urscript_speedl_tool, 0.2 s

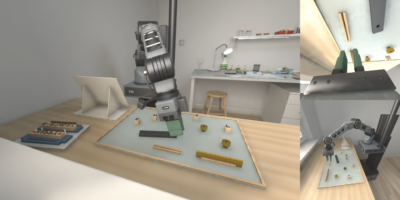R 78 226 376, 27 95 -14, 33 5 94, 19. Base. Camera 312, 0 33 94, 100 1 0

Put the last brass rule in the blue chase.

speedl(in_tool([-0.194, -0.002, 0.068, 0.05, -0.08, 0.07]), a=5)
rq_move(204)
set_base([0.000, 0.000, 0.00])
